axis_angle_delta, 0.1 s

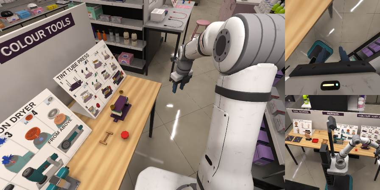R 571 110 133, 0 -1 -100, 70 -71 0, 42. Base. Camera 0 170 669, 66 17 -74, 25 -97 0

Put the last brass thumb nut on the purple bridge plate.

position: 0.0 0.0 -0.1; rotation: 0.02 0.01 1.00 0.5
base: -0.1 -0.4 5.4
